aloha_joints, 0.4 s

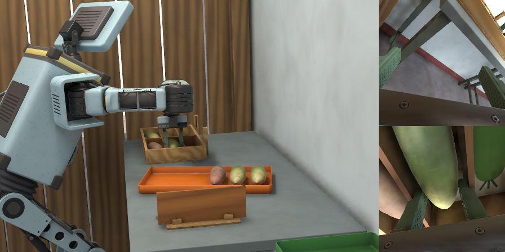R joints 122 45 -96 118 -90 99 6, 431 -228 42, -10 -22 -97, 92 -40 0, 45. L joints -39 0 34 143 -68 56 -59, 199 264 -6, 77 -58 -27, -36 -75 56, 110. Torso joints 341. Base. Camera -596 -2115 585, 49 84 -21, 86 -51 -5
[-0.687, -0.004, 0.591, 2.495, -1.191, 0.969, -1.027, 1.00, 2.136, 0.785, -1.676, 2.053, -1.579, 1.721, 0.110, 0.41, 0.341, 0.000, 0.000, 0.000]

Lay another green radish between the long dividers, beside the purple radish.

[-0.687, -0.004, 0.591, 2.494, -1.190, 0.970, -1.027, 1.00, 2.136, 0.785, -1.676, 2.053, -1.579, 1.721, 0.110, 0.50, 0.341, 0.000, 0.000, 0.000]
